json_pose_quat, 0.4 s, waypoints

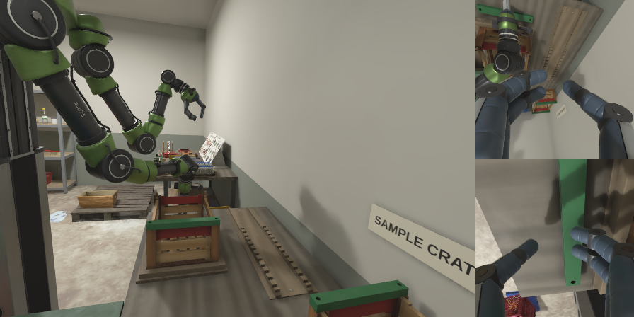R 427 206 37, -8 -5 -100, 0 -100 5, 38, tips 0 -28 145, 12 27 147, -12 27 146. L 500 336 471, 31 -43 -85, 95 21 24, 18, tips 0 18 145, 12 -17 146, -12 -17 146. Base. Camera 393 -850 490, 26 95 -18, 97 -25 6
{"right": {"position": [0.427, 0.206, 0.037], "rotation": [0.026, 0.999, 0.000, -0.038], "gripper": 0.038, "thumb": [0.000, -0.028, 0.145], "index": [0.012, 0.027, 0.147], "middle": [-0.012, 0.027, 0.146]}, "left": {"position": [0.500, 0.336, 0.471], "rotation": [0.269, 0.623, 0.731, -0.063], "gripper": 0.018, "thumb": [0.000, 0.018, 0.145], "index": [0.012, -0.017, 0.146], "middle": [-0.012, -0.017, 0.146]}, "base": [0.000, 0.000, 0.000]}

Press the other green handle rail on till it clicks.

{"right": {"position": [0.427, 0.207, 0.039], "rotation": [0.031, 1.000, -0.002, -0.002], "gripper": 0.037}, "left": {"index": [0.012, -0.016, 0.146]}}
